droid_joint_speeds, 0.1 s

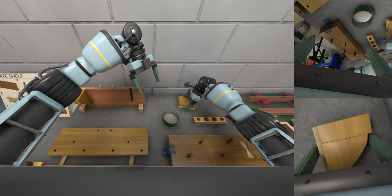R joints 74 29 -51 50 -106 79 -69, 616 -283 841, 6 34 -94, 98 -19 -1, 103. L joints 100 9 -65 65 -76 103 106, 496 -11 1107, -36 -36 -86, 71 -71 0, 110. Torso joints 478. Base. Head 0 47. Camera 143 0 1399, 68 0 -73, 0 -100 0

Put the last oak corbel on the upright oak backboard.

[-0.01, 0.01, 0.00, 0.02, 0.00, -0.01, 0.01, 0.06, 0.00, 0.00, 0.00, 0.00, 0.00, 0.00, 0.00, 0.00, 0.000, 0.000, 0.000, 0.00, 0.00, 0.00]
